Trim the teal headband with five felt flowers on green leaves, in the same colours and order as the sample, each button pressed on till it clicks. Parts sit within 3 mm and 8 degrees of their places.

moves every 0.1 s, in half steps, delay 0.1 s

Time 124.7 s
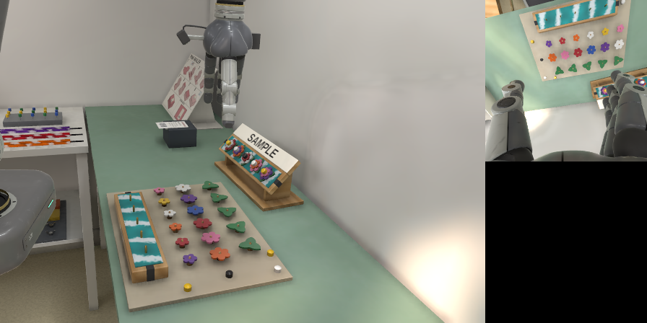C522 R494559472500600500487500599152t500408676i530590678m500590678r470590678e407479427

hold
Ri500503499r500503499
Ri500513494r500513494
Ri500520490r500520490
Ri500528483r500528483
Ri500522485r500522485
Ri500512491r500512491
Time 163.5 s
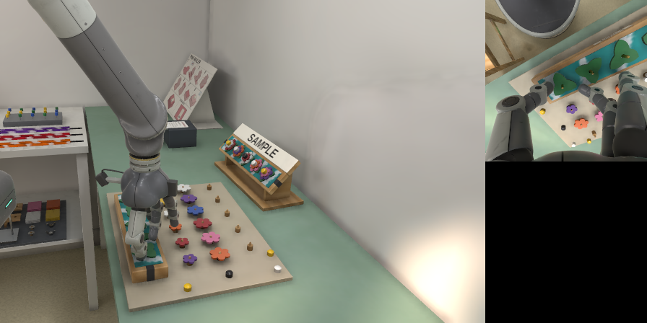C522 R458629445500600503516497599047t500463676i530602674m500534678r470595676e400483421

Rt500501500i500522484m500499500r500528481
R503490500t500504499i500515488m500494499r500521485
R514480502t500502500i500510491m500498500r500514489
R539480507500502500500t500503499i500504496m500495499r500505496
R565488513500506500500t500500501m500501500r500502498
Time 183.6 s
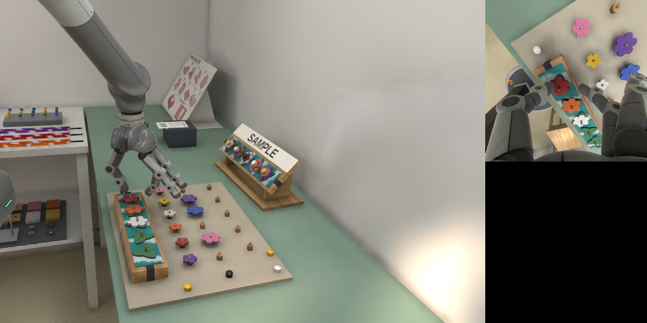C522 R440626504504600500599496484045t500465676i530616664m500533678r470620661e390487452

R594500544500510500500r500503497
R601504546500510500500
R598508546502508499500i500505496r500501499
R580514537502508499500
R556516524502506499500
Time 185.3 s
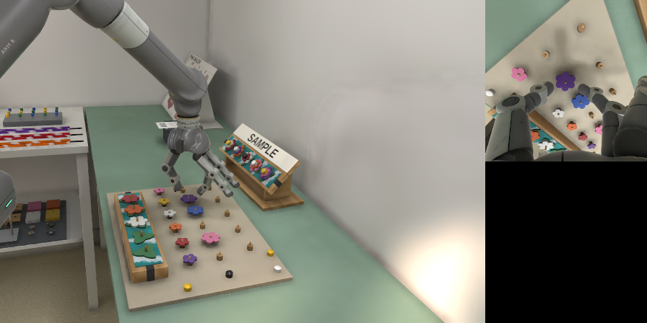C522 R471632518504600499596496473045t500465676i530625657m500533678r470624657e409504467

R499526498t500504500m500496500
R499514498m500495500
R500508500t500504500m500495500
Rt500504500m500495500
R500502500t500501500m500498500
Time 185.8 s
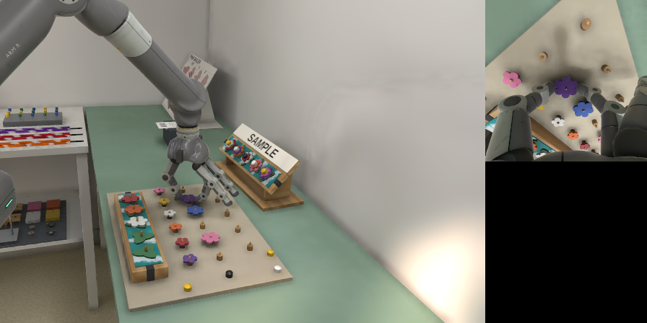C522 R471638518504600499596496473038t500468676i530625657m500529678r470624657e411506469

Rt500503499i500497503m500494498r500498502
Rt500506498i500493506m500489496r500495504
R500498500t500507498i500493506m500488496r500493506
R500478500t500508498i500492506r500492506
R500458493i500492506r500492506
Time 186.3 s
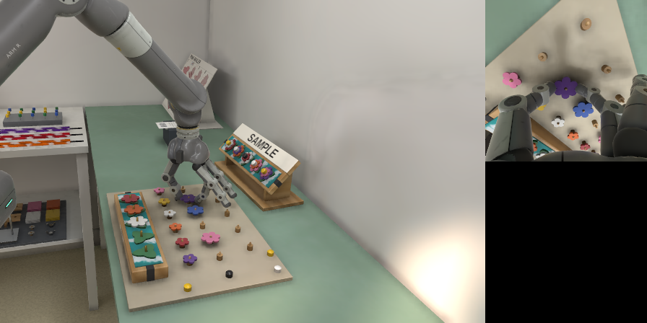C522 R471637518503600499596496473035t500469675i530619662m500527677r470619661e411506469

R493456466i500492506r500492506
R488466435500498500500i500492505r500492505
R483474409500496500500i500492505r500492505
R481478396500494500500i500492505r500492505
R478482393498494501500i500492505r500492504
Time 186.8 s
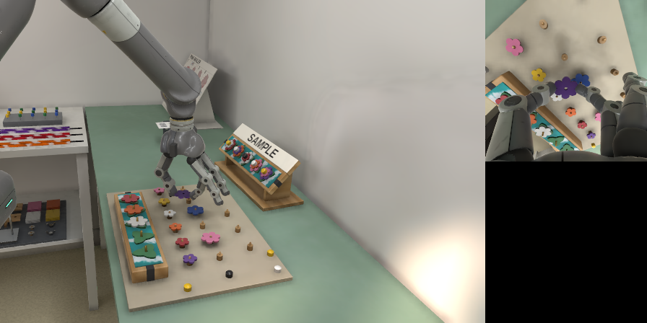C522 R469628503504600500597496475035t500469675i530607670m500528677r470607669e406497459

R478484393498496501500r500492504
R479486390498496501500r500493504
R479488390500496503500
R480488392500496503500r500495503
R478490393498496501500
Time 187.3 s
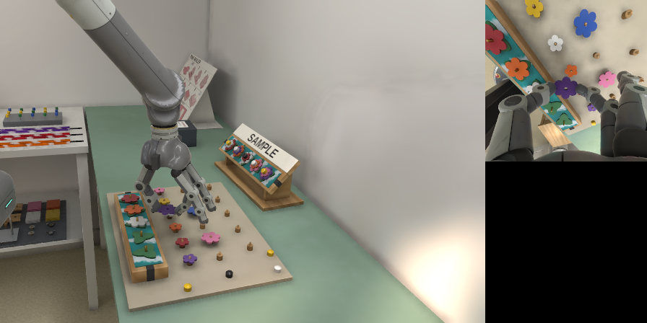C522 R463624473504600500598496480035t500469675i530600675m500528677r470597675e399486442

R477492391497494500500
R478494393498494501500
R484498411
R488504438498498501500
R494510467
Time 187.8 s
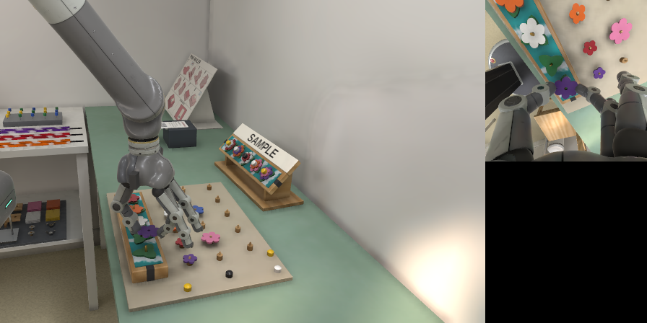C522 R458622446504600500599496484035t500469675i530600675m500528677r470595676e391481428

R498512490
R502508499
R500504500
hold
R500500500
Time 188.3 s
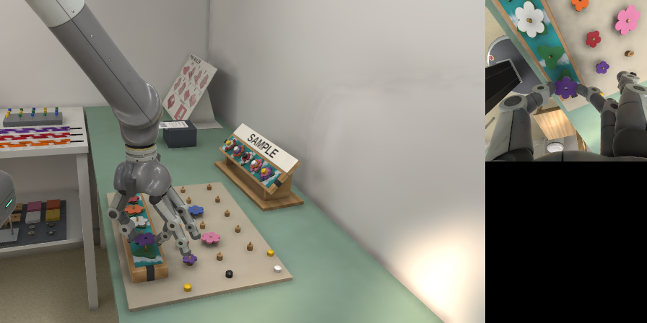C522 R457624443503600500599497485035t500469675i530600675m500528677r470595676e392481428

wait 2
R498510501
R500522503
R501522502
R500516500t500506498m500492498
R499510498t500502500m500497500
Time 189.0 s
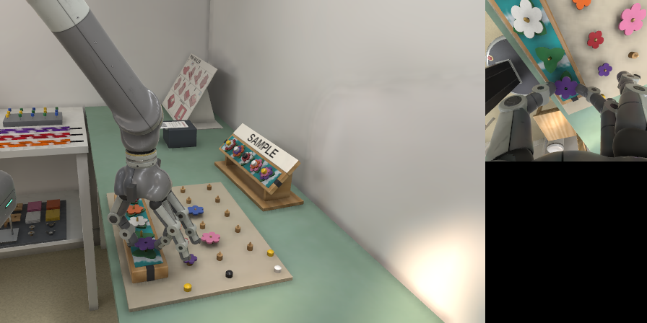C522 R457628444503600499599497485035t500469675i530600675m500528677r470594676e395482429

R500506500t500499500m500501500
Rt500497500m500502500
Rt500496500m500503500
Rm500502500
Rt500499500i500506497m500502500r500507497
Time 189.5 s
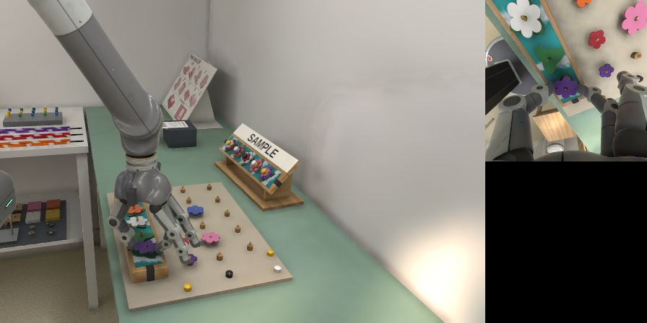C522 R457629444503600499599497485040t500467676i530600675m500530678r470594676e396482430

R500498500t500499500i500514491m500502500r500517491
R501490502i500513491m500502500r500519489
R506482505i500511492r500516490
R524482517i500513490r500514489
R543486531500498500500i500511491r500511491
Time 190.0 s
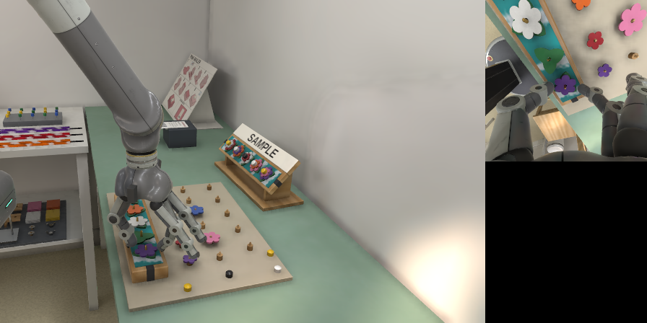C522 R458627444504600500599496485045t500465676i530613666m500533678r470613666e395482429

R558494545
R567498553500498500500
R571502555500498500500
R572504554500498500500i500501499r500501499
R572508554
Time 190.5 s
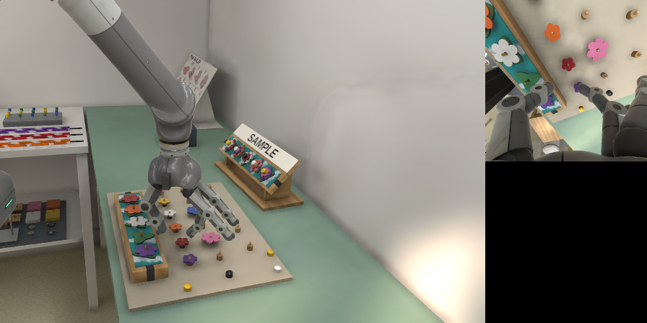C522 R474626456503600499599497486045t500465676i530624657m500533678r470624658e405487436

R568510552500498497500
R554514542500496497500
R538516530
R520514515
R505512504502500499500
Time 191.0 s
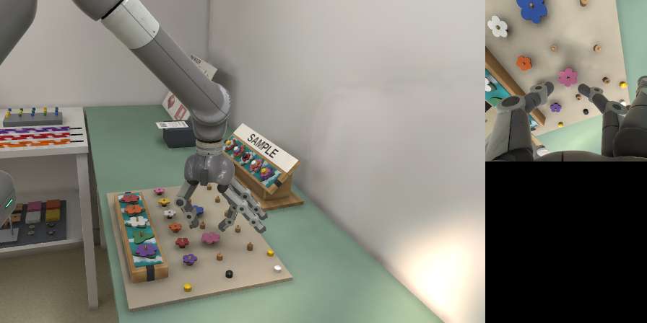C522 R490629469503600499599497488045t500465676i530624657m500533678r470624657e417496444

hold
hold
R500500500
hold
hold
hold
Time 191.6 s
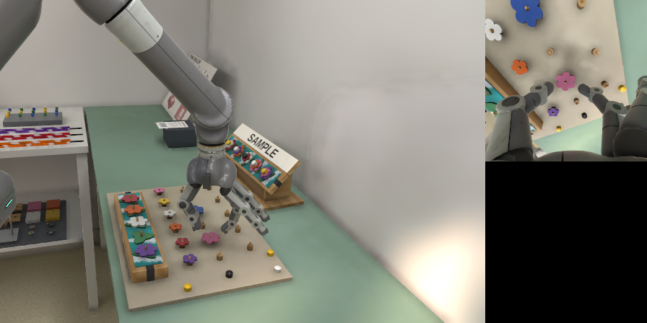C522 R490631470504600500599496488045t500465676i530624657m500533678r470624657e418497444

R502514499
R502530499
R500532500
R499526498t500504500m500496500
R499516498m500495500
